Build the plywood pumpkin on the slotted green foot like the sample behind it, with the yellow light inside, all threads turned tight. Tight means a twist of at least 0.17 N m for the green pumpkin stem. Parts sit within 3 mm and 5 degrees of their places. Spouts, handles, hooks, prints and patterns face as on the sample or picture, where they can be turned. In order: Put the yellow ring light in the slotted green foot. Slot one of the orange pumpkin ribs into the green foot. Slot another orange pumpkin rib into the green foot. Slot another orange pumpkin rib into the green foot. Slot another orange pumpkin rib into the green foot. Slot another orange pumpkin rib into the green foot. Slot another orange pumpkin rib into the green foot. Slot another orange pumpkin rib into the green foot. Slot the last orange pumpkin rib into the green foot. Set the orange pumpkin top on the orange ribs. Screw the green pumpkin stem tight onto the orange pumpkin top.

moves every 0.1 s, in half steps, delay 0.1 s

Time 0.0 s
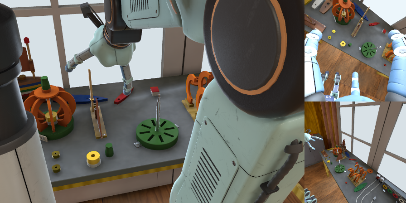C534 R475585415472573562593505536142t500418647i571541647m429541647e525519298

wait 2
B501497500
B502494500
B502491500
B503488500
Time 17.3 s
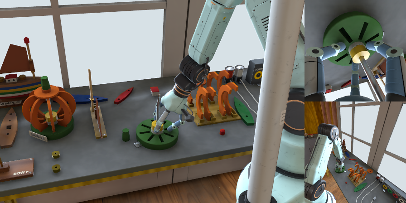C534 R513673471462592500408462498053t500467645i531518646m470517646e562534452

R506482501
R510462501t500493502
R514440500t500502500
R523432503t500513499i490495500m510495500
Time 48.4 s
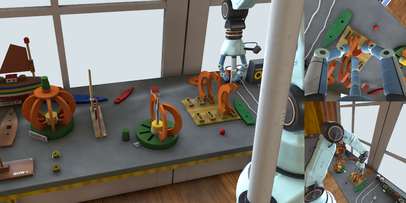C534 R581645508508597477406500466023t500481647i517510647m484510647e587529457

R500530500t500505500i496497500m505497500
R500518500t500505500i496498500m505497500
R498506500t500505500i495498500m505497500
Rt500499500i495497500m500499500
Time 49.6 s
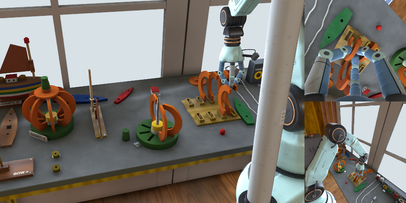C534 R581649508508597477406500466005t500485646i505505646m493505644e586530458

R504446499502504500500i467478465
R506422501502510500500
R510398501504522499500i467478465
R512386496506536499500
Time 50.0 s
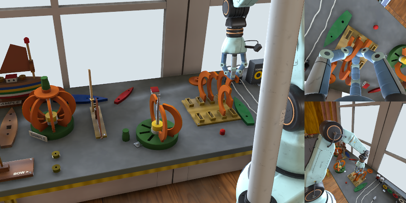C534 R582636508507597478404500471003t500486645i504505645m494505643e589525449

R500380486506550499500
R482394474506560499500
R452424464506564499500
R427460454504566501500
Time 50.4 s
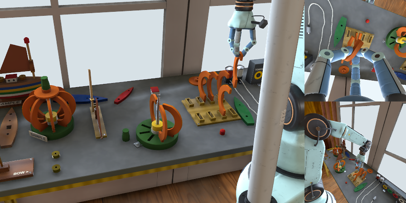C534 R579611504500598482401502510003t500486645i504505645m494505643e592519433

R410502452503566504500
R402534452501566504500
R400556452499564504500
R405566455499560506500
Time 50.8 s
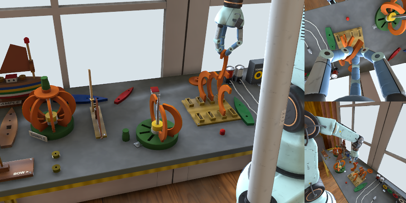C534 R560613494491599487417500555003t500486645i504505645m494505643e592518427

R407572455497558507500
R409572457497554507500
R407572455497552507500
R409570457495546507500
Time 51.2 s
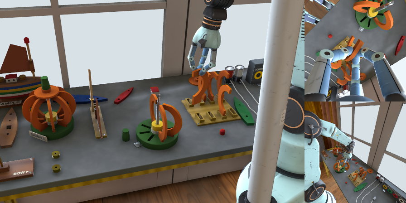C534 R539628485482598491447498585003t500487645i504505645m494505643e588519430

R419564459495538507500
R434556465497530507500
R458542478499518504500
R480530489498508502500
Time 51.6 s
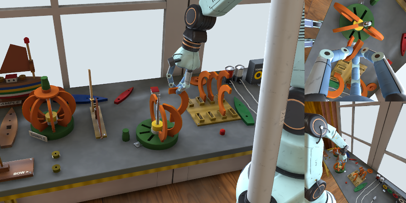C534 R522641477477597494472499596003t500487645i504505645m494505643e581521436

R493516495
hold
R500500500
hold
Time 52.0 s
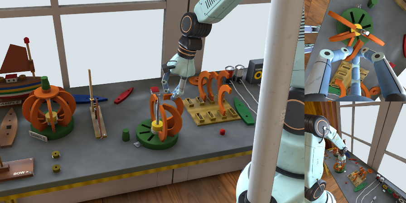C534 R521643476476597493473500596003t500487645i504505645m494505643e580522437

hold
R500504502500494500500
R500506502500488500500
R500510502
R500510502
